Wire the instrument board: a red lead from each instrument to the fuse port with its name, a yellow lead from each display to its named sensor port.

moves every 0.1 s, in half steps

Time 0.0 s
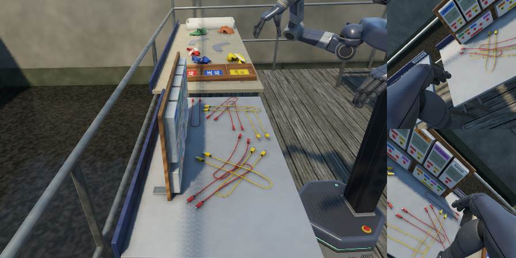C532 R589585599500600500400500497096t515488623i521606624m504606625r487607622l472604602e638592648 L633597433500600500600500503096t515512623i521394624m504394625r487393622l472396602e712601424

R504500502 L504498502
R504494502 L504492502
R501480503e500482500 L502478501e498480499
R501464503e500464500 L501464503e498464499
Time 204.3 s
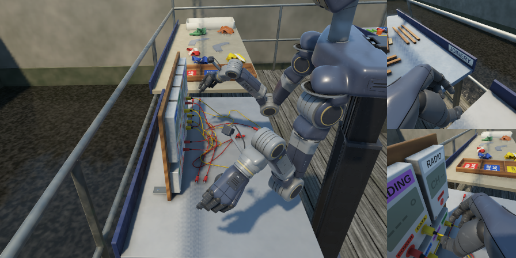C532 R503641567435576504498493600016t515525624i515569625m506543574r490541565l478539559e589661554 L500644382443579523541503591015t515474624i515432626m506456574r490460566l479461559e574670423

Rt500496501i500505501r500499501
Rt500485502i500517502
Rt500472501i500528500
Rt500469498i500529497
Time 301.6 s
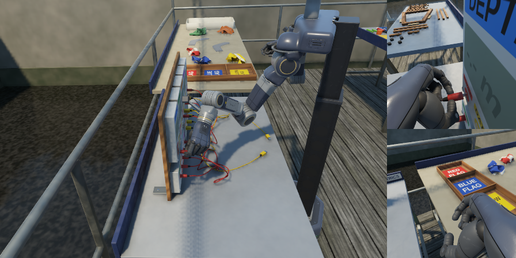C532 R616644699454579459431497572014t517526606i517568608m506543574r490540566l478539560e655662651 L486658453447585493491503600002t516466606i520443608m507455562r489457556l478458551e553661532

L491492507500494500500t506474481i505525480
L486492507t506473481
L484496506r500500499
L484496506i506526480m500500499
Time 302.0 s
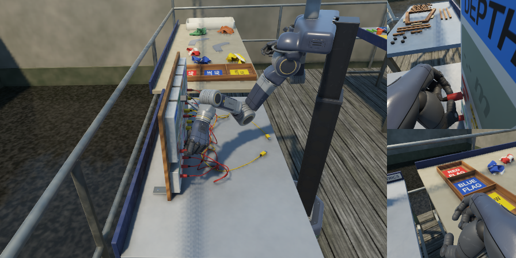C532 R616644699454579459431497572014t517526606i517568608m506543574r490540566l478539560e655662651 L485658454448585491488503599001t515465606i518443608m507455563r490457556l478458551e552660533

L482496507
L479496508
L476498509
L481498509
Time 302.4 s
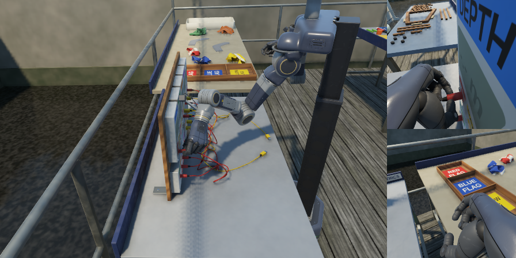C532 R616644699454579459431496572014t517526606i517568608m506543574r490540566l478539560e655662651 L483658454448585491487503599000t515464606i518443608m507455562r490457556l478458551e551660533

hold
hold
R474508495501496498500t500504500i500496500 L492498503t506480487i505521485
R447516492501490498500t500503499i500497499 L501498498t502493496i502509496
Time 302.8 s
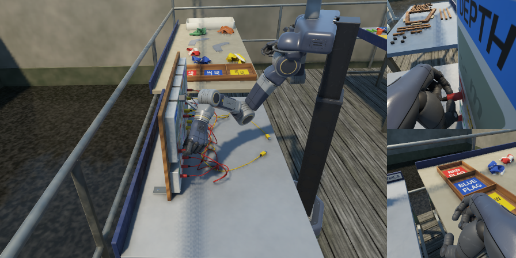C532 R614645698454579459430497571013t517527606i517567608m506543574r490540566l478539560e655663651 L484657454448585491488503599001t515465606i518443608m507455562r490457556l478458551e551660533

R423524487503486499500t501512496i502489495m500500498r500500498l501501498 L501498498t500501500i500499500
R410528481503484497500t500501500i500498500m500501500r500500501l501500500 L500492500t500502500i500498500
R403528474503482497500t501509497i502490496m500500499r500500499l501500499 L508474501t499503500i499497500
R400526468503482497500t500496502i499503502m500500502r500500501l500500501 L524456499t500505500i500497499
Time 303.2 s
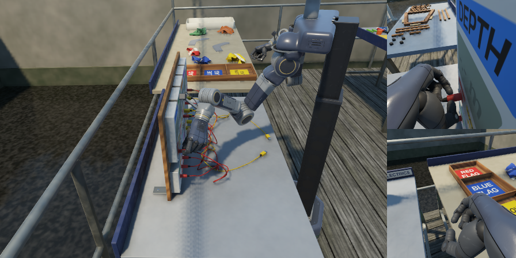C532 R595651694462581455422497562003t518534605i518560606m506544573r490540565l479539559e649665649 L484655454448585491489503599004t515467606i518440609m507455562r490457556l478458551e551659533

R401526462504484500500m500500501 L556450496500502500500t501507500i499492499m500501505r500502504l500501504
R403524456504484500500i499506503 L581452498502506501500m500501506r500501503l500501503
R406524449503484499500 L576468504501518503500t502503500m500500507r500502507l501502505
R411524444503486499500e483506493 L558484512501532503500m500500506r500501504l501500503
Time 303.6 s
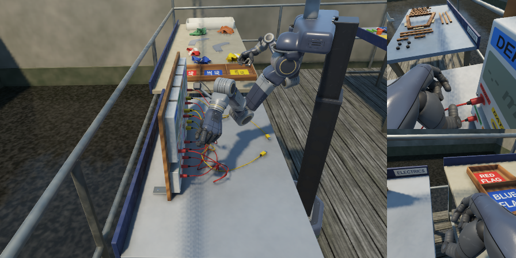C532 R574657685469582453414497551008t518530606i518563608m506543574r490540566l479539559e643666647 L498646455446584495495503600014t516474606i517433608m507456568r490459560l478460554e551660531

R414524437504486500500e484506491 L541494515499538502500m500500505r500500504l500500503
R416522432504486500500e481504490 L530498517499538502500r500500502l500500503
R421522425503486499500e481504488 L524500519501538503500m500500502r500500502l500500502
R427524421503486499500 L525500524503538503500r500500502
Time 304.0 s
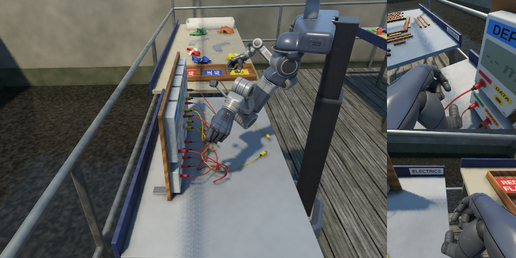C532 R555662670475584452409497541008t518530606i518564608m506543574r490540566l479539559e639667646 L505645459446583510523503597015t517474606i517432608m507456573r490459564l478460558e555662528

R433524417504486500500 L526498526503538503500r500500501l501500501
R440524416504486500500 L522498529501538503500r500501501
R449522422502486501500 L521498533501538503500
R459518433502488501500 L518498538503540503500l500501501
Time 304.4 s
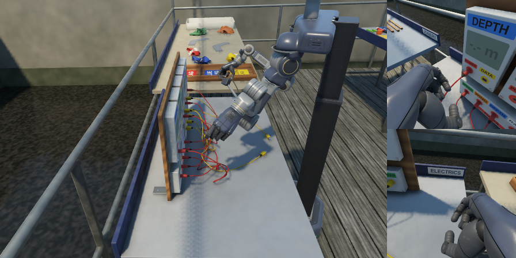C532 R542667652482585451405497530008t518530606i518564608m506543574r490540566l479539559e635668643 L510645467449582526550503587015t517474606i517432608m507456574r490460566l479460559e556663524

R478510460502494501500 L514498543503538503500
L511498546503538503500
L512498549503538503500
R504498502 L512498553503538503500e508504492
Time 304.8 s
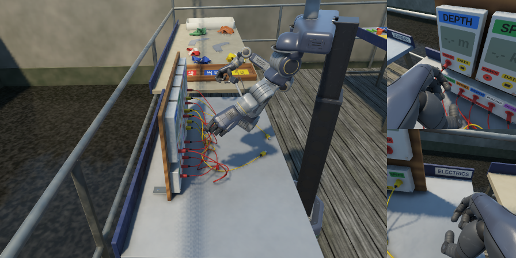C532 R539669647483586451404497528008t518530606i518564608m506543574r490540566l479539559e634668642 L512645477457580541573504569015t517474606i517432608m507456574r490460566l478461560e556663522

L511498557504538502500e541518476
L511498557502538501500e565526465
L511500550504532502500e561522470
L508500543504526502500e543514481
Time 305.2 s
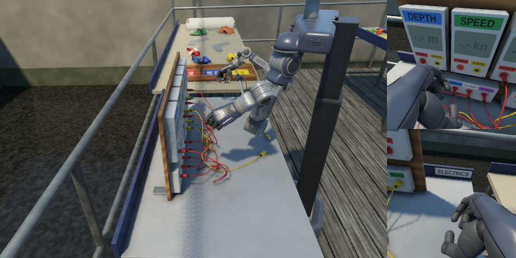C532 R539669647483586451404496528008t518530606i518564608m506543574r490540566l479539559e634668642 L515645490469579552588503547015t517474606i517432608m507456574r490460566l478461560e567667517

L505500524504514502500e522506490
L501498507502504501500e508502497
hold
hold
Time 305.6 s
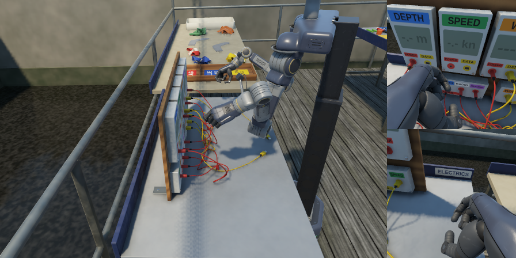C532 R539669647483586451404497528008t518530606i518564608m506543574r490540566l479539559e634668642 L515644493473579555591503541015t517474606i517432608m507456574r490460566l478461560e570668515

L503500499
hold
R504500502
R503500503
hold
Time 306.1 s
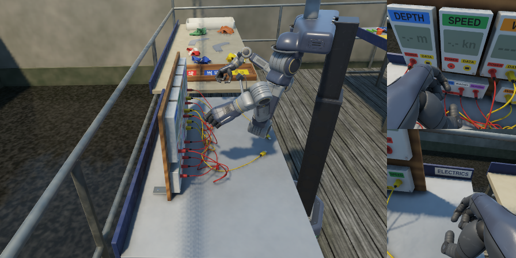C532 R539669647483586451404497528008t518530606i518564608m506543574r490540566l479539559e634668642 L515645493472579555591503541015t517474606i517432608m507456574r490460566l478461560e570668515

hold
hold
B499502501
B496507503
B491516505
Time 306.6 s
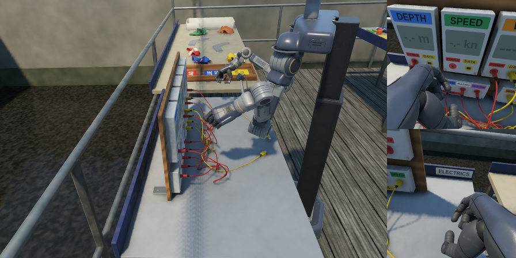C532 R538669646483585451404497527008t518530606i518564608m506543574r490540566l479539559e634668641 L515644491472579555591503541015t517474606i517432608m507456574r490460566l478461560e570668514

B486524508
B482532510
B478538513
B474544515
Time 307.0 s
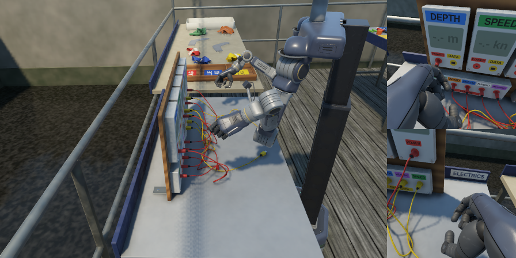C532 R537669624485586451403497524008t518530606i518564608m506543574r490540566l479539559e633668626 L519645469470579554589503545015t517474606i517432608m507456574r490460566l478461560e573668497

B471549517
B468554518
B467557519
B466558520
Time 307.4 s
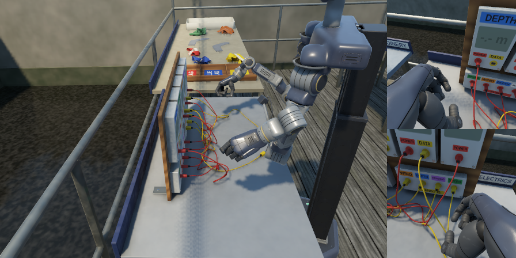C532 R536669591487586450402496519008t518530606i518564608m506543574r490540566l479539559e632668599 L527644435467579552587503549015t517474606i517432608m507456574r490460566l478461560e579668467

B465559520
B465558520
B466557519
B468554519
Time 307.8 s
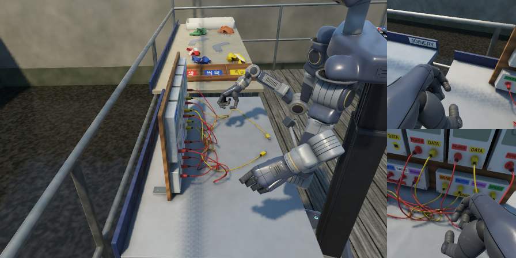C532 R537669556490586449401496513008t518530606i518564608m506543574r490540566l479539559e632668569 L538645399464579550584503555015t517474606i517432608m507456574r490460566l478461560e587668434

B470551517
B473546516
B477540514
B481534512
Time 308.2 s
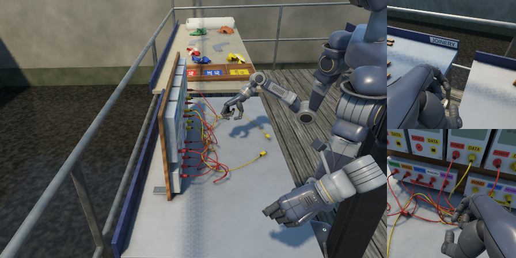C532 R539669528493586449400496508008t518530606i518564608m506543574r490540566l479539559e634668546 L547645372462579549581503558015t517474606i517432608m507456574r490460566l478461560e596668408

B485527509
B489519506
B493510503
hold
